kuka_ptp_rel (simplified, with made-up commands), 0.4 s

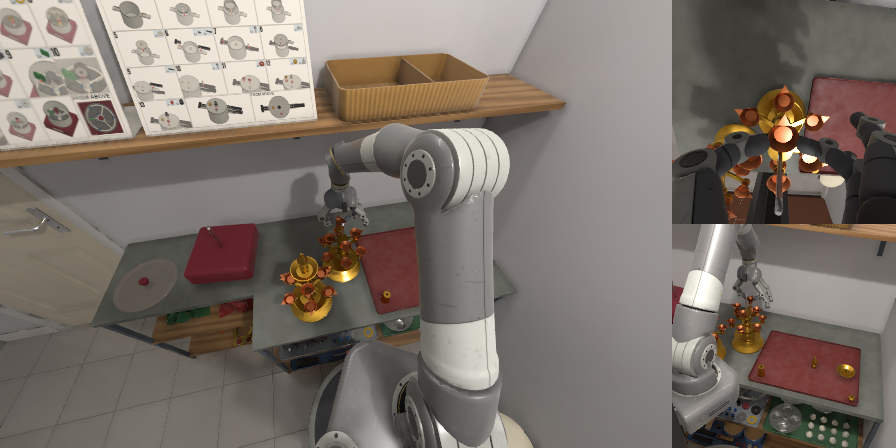R joints -24 35 15 92 -29 64 84, 548 333 250, 1 -1 -100, 52 -85 1, 31, tips 0 -29 158, 30 95 176, 0 25 160, -30 95 176. Torso joints 844. Base. Head 18 50. Camera 13 180 908, 61 19 -77, 30 -95 0

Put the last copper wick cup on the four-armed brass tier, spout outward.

PTP_REL {A1 -0.30, A2 1.00, A3 -0.24, A4 0.71, A5 0.30, A6 -2.04, A7 1.07}
GRIP(16.6)
